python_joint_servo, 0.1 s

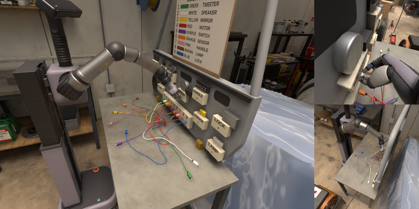R joints 132 5 14 77 113 48 -20, 662 -189 240, 63 14 -76, -10 -96 -26, 3, tips 10 29 104, 13 53 106, 5 38 55, -9 35 49. Torso joints 806. Base. Camera 177 -981 673, 34 81 -48, 93 -37 3
arm.servo_j([2.304, 0.089, 0.252, 1.343, 1.979, 0.840, -0.344])
arm.gripper.move(0.003)
arm.move_thumb(0.010, 0.029, 0.104)
arm.move_index(0.013, 0.053, 0.106)
arm.move_middle(0.005, 0.038, 0.055)
arm.move_ring(-0.009, 0.035, 0.049)
torso.move(0.806)
base.move(0.000, 0.000, 0.000)

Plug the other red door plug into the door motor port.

arm.servo_j([2.315, 0.090, 0.253, 1.353, 1.979, 0.843, -0.342])
arm.gripper.move(0.023)
arm.move_thumb(0.016, 0.014, 0.104)
arm.move_index(0.013, 0.063, 0.106)
arm.move_middle(0.005, 0.037, 0.059)
arm.move_ring(-0.009, 0.034, 0.053)
